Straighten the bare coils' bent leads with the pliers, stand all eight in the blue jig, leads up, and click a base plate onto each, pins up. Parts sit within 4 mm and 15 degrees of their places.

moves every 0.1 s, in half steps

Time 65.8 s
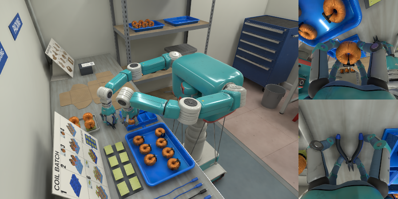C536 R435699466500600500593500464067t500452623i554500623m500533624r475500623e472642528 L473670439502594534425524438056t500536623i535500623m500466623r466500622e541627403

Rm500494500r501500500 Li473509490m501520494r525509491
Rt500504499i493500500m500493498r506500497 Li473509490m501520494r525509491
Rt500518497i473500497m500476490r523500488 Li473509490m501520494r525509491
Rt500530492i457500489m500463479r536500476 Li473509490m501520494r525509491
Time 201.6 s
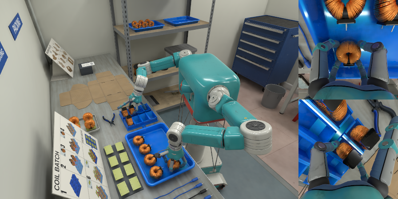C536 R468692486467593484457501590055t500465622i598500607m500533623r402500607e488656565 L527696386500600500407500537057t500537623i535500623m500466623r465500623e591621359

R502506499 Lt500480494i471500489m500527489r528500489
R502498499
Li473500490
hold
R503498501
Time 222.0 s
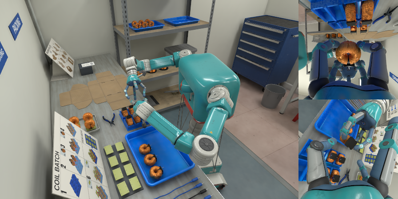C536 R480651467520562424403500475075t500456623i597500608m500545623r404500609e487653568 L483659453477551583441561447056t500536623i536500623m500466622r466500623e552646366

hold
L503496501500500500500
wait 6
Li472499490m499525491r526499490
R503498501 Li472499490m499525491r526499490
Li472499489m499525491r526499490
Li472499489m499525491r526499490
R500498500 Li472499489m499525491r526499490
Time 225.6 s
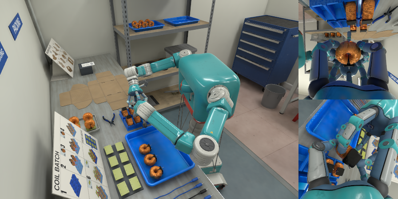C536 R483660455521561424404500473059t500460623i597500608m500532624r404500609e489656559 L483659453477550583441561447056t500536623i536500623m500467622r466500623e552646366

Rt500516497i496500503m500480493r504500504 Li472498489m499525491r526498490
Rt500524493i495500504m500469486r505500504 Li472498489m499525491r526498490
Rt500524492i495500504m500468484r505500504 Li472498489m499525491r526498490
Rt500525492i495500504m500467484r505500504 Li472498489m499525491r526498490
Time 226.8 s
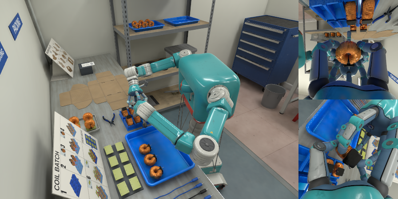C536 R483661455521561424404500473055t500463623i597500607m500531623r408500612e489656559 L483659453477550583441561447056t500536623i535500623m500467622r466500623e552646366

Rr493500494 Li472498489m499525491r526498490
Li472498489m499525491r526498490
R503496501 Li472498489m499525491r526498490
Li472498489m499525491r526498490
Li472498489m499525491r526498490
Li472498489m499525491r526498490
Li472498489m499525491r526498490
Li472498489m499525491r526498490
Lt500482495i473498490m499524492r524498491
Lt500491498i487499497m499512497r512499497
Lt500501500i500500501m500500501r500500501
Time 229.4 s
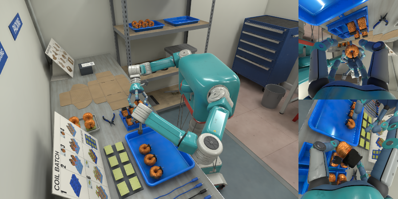C536 R482663464507567426400505494055t500463623i597500607m500531623r402500607e488657567 L487659436493566575422543455068t500541623i541500623m500459623r459500623e554643364

R502500549518550492500 L508526461464546518500
R502500549518552490500 L508528461463546516500
R500502550519552489500 L506528462463544516500
R501500547520552491500 L508526461464544518500
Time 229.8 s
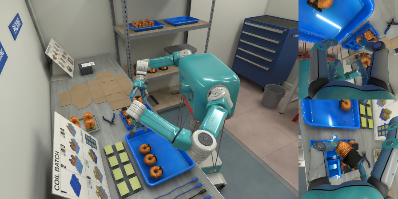C536 R481665474486577438406509533055t500463623i597500607m500531623r402500607e487653573 L488666427505583555406522475068t500541623i541500623m500459623r459500623e549641367

R501500547520552491500 L508526461464546518500
R501500547519552489500e496478497 L509526463464546518500
R501500547519554489500e497480490 L509526463464546518500
R502504545520552491500 L511528462466544517500
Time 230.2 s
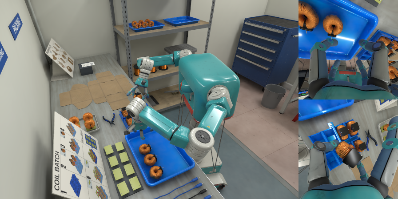C536 R480666485471586459427507568055t500463623i597500607m500531623r402500607e486648573 L490673418508596528400507505068t500541623i541500623m500459623r459500623e547639368

R503506542520550491500 L509526463466544517500
R502512533518544490500 L508524466468540516500
R502520520514538492500e498476488 L507520471473534513500
R500524509511528496500e498472492 L506516478480526509500
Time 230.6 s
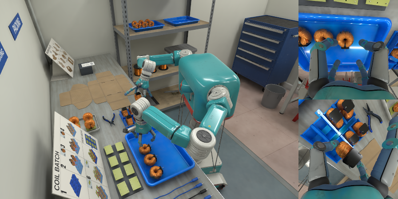C536 R480671491466592480451501587055t500463623i597500607m500531623r402500607e486643570 L491679411503600505405501532068t500541623i541500623m500459623r459500623e548638367

R499518503508518498500e499478494 L507508487488518507500
R503510501504510498500e500490496 L505502493493510504500
L504500498
hold
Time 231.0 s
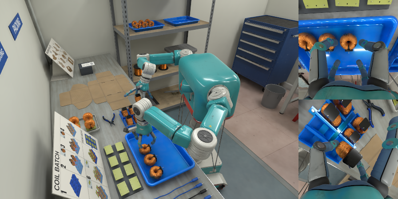C536 R480673492466593484457500590055t500463623i597500607m500531623r402500607e485640569 L491680409501600500407500538068t500541623i541500623m500459623r459500623e549638367

hold
hold
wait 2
R503514501 L502512499
R502534499501500497500 L502530499499498503500
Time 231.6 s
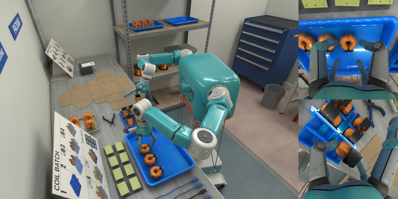C536 R480674492466593484457500590055t500463623i597500607m500531623r402500607e485641569 L491681409501600501407500538068t500541623i541500623m500459623r459500623e549638367

R502550499502502495500 L501546502
R502552499 L501550502
R503548501 L503546501500498500500
R504538500 L503538501
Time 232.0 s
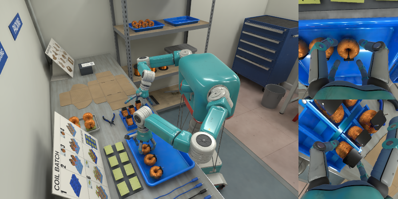C536 R480687491468594485458500591055t500463623i597500607m500531623r402500607e486647570 L491692409500600500407500536068t500541623i541500623m500459623r459500623e550643366

R504526500 L503526501
R503516501 L502514499
L502506499
R503498501
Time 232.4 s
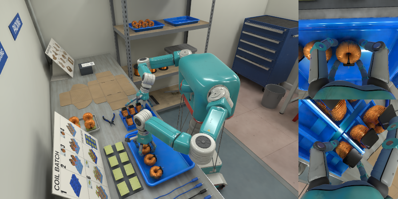C536 R480691491468594485458500591055t500463623i597500607m500531623r402500607e486650570 L491696409500600500407500536068t500541623i541500623m500459623r459500623e550645366

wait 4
R500494500
hold
hold
R503494501
hold
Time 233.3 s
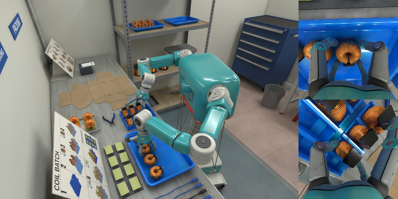C536 R480691491468594485458500591055t500463623i597500607m500531623r402500607e486650570 L491696409500600500407500536068t500541623i541500623m500459623r459500623e550645366

Lt500496500i496500500m500504500r504500500
R503498501 Lt500495500i495500500m500505500r505500500
R503500501 Li495500500r505500500
R503502501 Lt500498500i495500500m500505500r505500500
R503500501 Lt500501500i499500500m500505500r505500500
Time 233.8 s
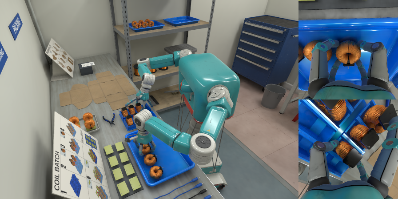C536 R480691491468594485458500591055t500463623i597500607m500531623r402500607e487651570 L491696409500600500407500536061t500538623i537500623m500463623r463500623e550645366

R503500501 Lm500505500r502500500
R502502499 Lt500496500i494500499r505500499
R502504499 Lt500488498i483500496m500514496r515500496
R504504498 Lt500481495i473500491m500524491r525500491
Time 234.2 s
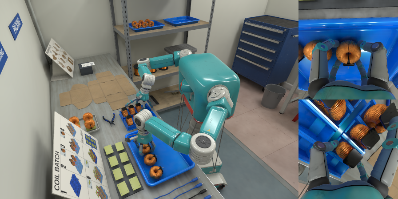C536 R480692492468593485458500591055t500463623i597500607m500531623r402500607e487651571 L491696409500600500407500536058t500537623i536500623m500466623r465500623e550645366

R502496499 Lt500481494i471500489m500527489r528500489
Lt500481494
R502498499
R504498500
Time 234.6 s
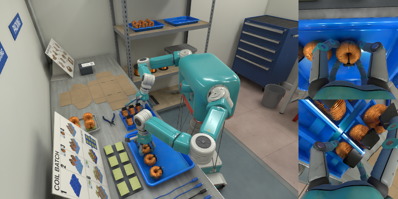C536 R480692492468594485458500591055t500463623i597500607m500531623r402500607e487651571 L491696409500600500407500536056t500536623i535500623m500467623r466500623e550645366

hold
hold
Rt500517495m500475490
Rt500505499i501500500m500492498
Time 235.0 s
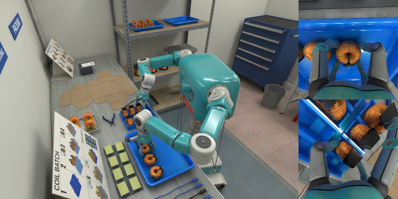C536 R480692492468594485458500591055t500463623i597500607m500532623r402500607e487651571 L491696409500600500407500536056t500536623i535500623m500467623r466500623e550645366

Rt500499500i500500501m500501500
Rt500498500i499500501m500502500
Rt500497500i499500500m500503500
Rt500496500i501500498m500505500
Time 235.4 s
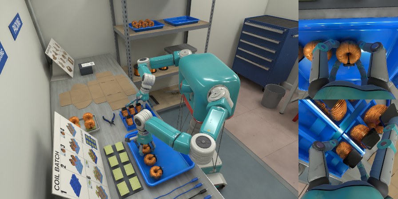C536 R480692491468594485458500591061t500460623i597500608m500535623r402500607e487651570 L491696409500600500407500536056t500536623i535500623m500467623r466500623e550645366

Rt500492500i501500499m500513500r501500501
Rt500495500i500500499m500513500
Rt500498500i501500499r502500502
Rm500503500
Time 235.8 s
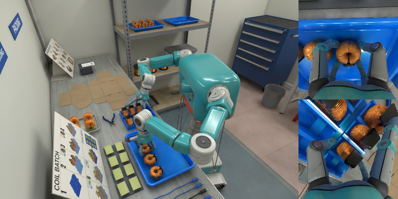C536 R480692491468593485457500591078t500455623i597500608m500547623r403500607e487651570 L491696409500600500407500536056t500536623i535500623m500467623r466500623e550645366

Rm500498500 L502490499
L502470499
R503492501 L499444503502498499500i472499490r527499490
R503472501 L500420512505492497500i472499490r527499490
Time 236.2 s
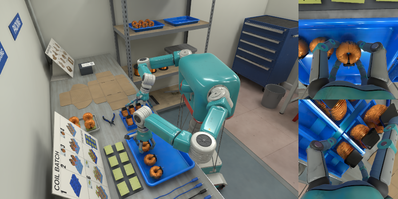C536 R480691492468594485458500591077t500455623i596500608m500545623r404500609e487651570 L491689410500600501406500535056t500536623i535500623m500467623r466500623e550643366

R502448499500498500500i500500499 L497410520513484495500i472499490m499525490r527499490
R501426493496488500500 L495430532524472489500i472499490m499525490r527499490
R499418487490474503500 L492458543531462485500i472499490m499525490r526499490
R498430480486462508500i502500498 L491472546532458484500i472499490m499525490r526499490
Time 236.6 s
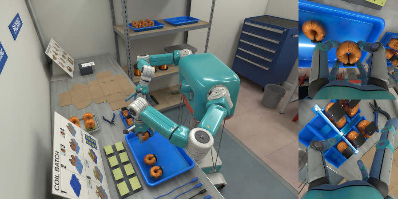C536 R480676489469592476446504584076t500455623i594500611m500545623r404500609e486644571 L490676417506598520401504513056t500536623i535500623m500467623r466500623e547639368

R498446476482454510500i502500498 L492472548532458484500i472499490m499525490r526499490
R499454473480450509500i502500498 L492472548532458484500i472498490m499525490r526499490
R497456474480450509500 L492474548532458484500i472498490m499525490r526498490
R495458475480450509500i502500498 L492474548533458486500i472498489m499525490r526498490
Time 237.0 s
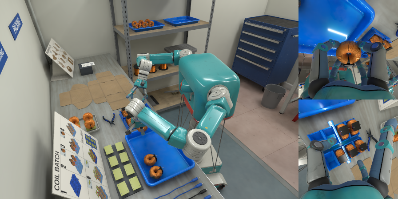C536 R479667483476585454419509558076t500455623i593500611m500545623r404500609e486642576 L488671428508589545403516485056t500536623i535500623m500467623r466500623e545642369

R497456474478450510500i502500498 L494474547533458486500i472498489m499525490r526498490
R497456474478450510500i502500498 L494472547534458483500i472498490m499525490r526498490
R497458474481450511500i502500498 L494472547534458483500i472498490m499525490r526498490
R494456473481450511500i504500496 L494474547533458486500i472498489m499525490r526498490
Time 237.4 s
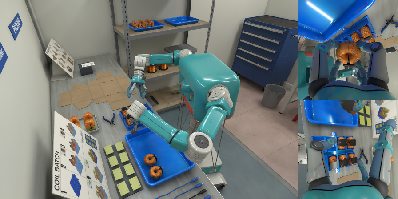C536 R478658477492576435403509523076t500455623i592500612m500545623r404500609e486644579 L486666439499574567414534462056t500536623i535500623m500467623r466500623e547645368

R496458472480450509500 L494474547533458486500i472498489m499525490r526498490
R500464470480452509500 L496474546532460484500i472498490m499525491r526498490
R504472470482454510500 L496476546531462485500i472498490m499525491r526498490
R509484470484460509500 L496478539525466488500i472498490m499525491r526498490
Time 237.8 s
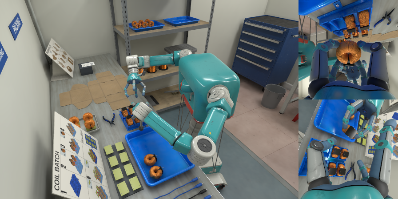C536 R479651470512566426401504487076t500455623i592500612m500545623r404500609e486646574 L484661449485557580432553449056t500536623i535500623m500467623r466500623e550648367

R512492473488468507500 L499482530522474490500i472498490m499525491r526498490
R512498480491478505500 L500486521515482494500i472498490m499525491r526498490
R508498486495486503500 L501490513510488497500i472498490m499525491r526498490
R506498494496494502500 Li472498490m499525491r526498490
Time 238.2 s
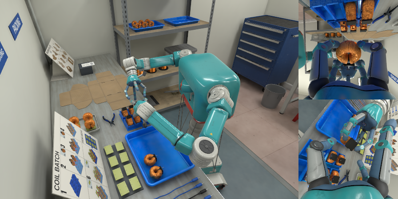C536 R481651466522562425404500473076t500455623i592500612m500545623r404500609e486649569 L483659453477550583441561447056t500536623i535500623m500467623r466500623e552649366

Li472498490m499525491r526498490
L503496501500500500500i472498490m499525491r526498490
Li472498490m499525491r526498490
Li472498490m499525491r526498490
Li472498490m499525491r526498490
Li472498489m499525490r526498490
Li472497489m499525490r526497490
Li472497489m499525490r526497490
Li472497490m499525491r526497490
Li472497489m499525490r526497490
Li472497489m499525490r526497490
Li472497489m499525490r526497490
R503498501 Li472497489m499525490r526497490
Li472497489m499525490r526497490
Li472497489m499525490r526497490
Li472497489m498525490r526497490
Li472497489m498525490r526497490
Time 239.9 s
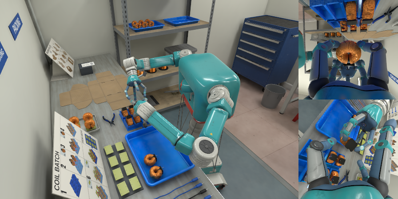C536 R481651466521562424404500473076t500455623i592500612m500545623r404500609e486649569 L483659453477550583442561447056t500536623i535500623m500467623r466500623e552649366

R503506489 Li472497489m498525490r526497490
R506520474 Li472497489m498525490r526497490
R510530460 Li472497489m498525490r526497490
R513534457 Lt500481493i472497489m498525490r526497490
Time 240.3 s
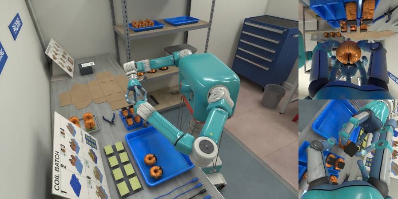C536 R482656460522562424404500473076t500455623i592500612m500545623r404500609e487651566 L483659453477550583442561447056t500536623i535500623m500467623r466500623e552649366

R512528464 Li472497489m498525490r526497490
R512520475 Li472497489m498525490r526497490
R507510487 Lt500481494i472497490m498525491r526497490
Li472497490m498525491r526497490
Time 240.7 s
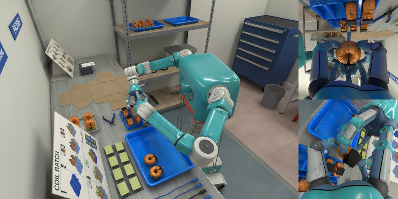C536 R483660455522562424404500473076t500455623i593500612m500545623r404500609e488653561 L483659453477550583442561447056t500536622i535500623m500467623r466500623e552649366

R502498499 Li472497489m498525490r526497490
Ri504500496 Li472497489m498525490r526497490
Rt500501500m500499500 Li472497489m498525490r526497490
Rt500505500m500495500 Li473497489m498525490r526497490
Li473497489m498525490r526497490
Rt500505500i503500497m500495500 Li473496490m498525491r526496490
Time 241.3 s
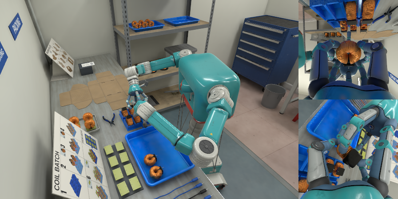C536 R483660455522562424404500473070t500459623i593500611m500542623r404500609e488653561 L483659453477550584442561447056t500536622i535500623m500467623r466500623e552649366

Rt500505500m500495500 Li473496490m498525490r526496490
Rt500505500m500495500 Li473496490m498525490r526496490
Rt500505500m500495500 Li473496490m498525490r526496490
Rt500499500m500495500 Li473496490m498525490r526496490
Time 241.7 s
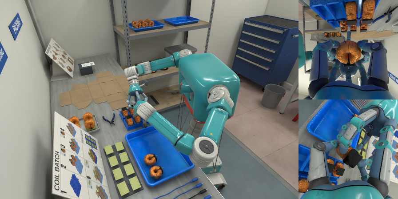C536 R483660455522562424404500473060t500463623i593500612m500537623r404500609e488653561 L483659453477550583442561447056t500536622i535500623m500467623r466500623e552649366

Rm500495500 Li473496490m498525490r526496490
Rt500502500m500498500 Li473496490m498525490r526496490
Rt500513497i502500498m500486496r502500502 Li473496490m498525490r526496490
Rt500522494i499500500m500474490r504500504 Li473496490m498525490r526496490
Rt500525491i497500502m500467485r505500504 Li473496490m498525490r526496490
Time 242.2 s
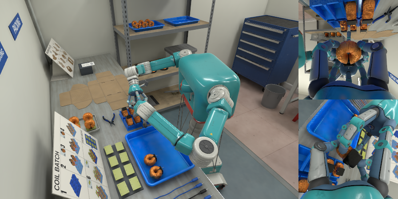C536 R483660455522562424404500473056t500464623i591500613m500533623r406500611e488653561 L483659453477550584442561447056t500536622i535500623m500467623r466500623e552649366

Ri496500503r506500505 Li473496490m498525490r526496490
Rt500525491i496500503m500467485r505500504 Li473496490m498525490r526496490
Ri497500502r505500504 Li473496490m498525490r527496490
Ri497500502r505500504 Li473496490m498525490r527496490
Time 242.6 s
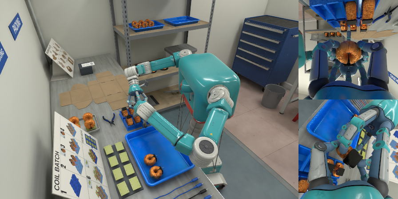C536 R483660455522561424404500473055t500465623i586500616m500533623r412500615e488653561 L483659453477550584441562447056t500536622i535500623m500467623r466500623e552649366

Rt500524491i502500499r501500501 Li473496490m498525490r527496490
Ri505500497r496500496 Li473496490m498525490r527496490
Li473496490m498526490r527496490
Ri505500496 Li473496490m498526490r527496490
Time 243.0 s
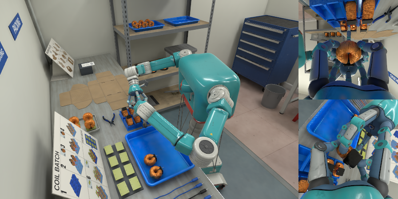C536 R483660455522561424404500473055t500465623i588500616m500533623r412500615e488653561 L483659453477550584441562447056t500536622i535500623m500467623r466500623e552649366

Rr495500496 Li473496490m498526490r527496490
Ri506500495 Li473496490m498526490r527496490
Ri506500495 Li473496490m498526490r527496490
Ri507500494r495500496 Li473496490m498526490r527496490
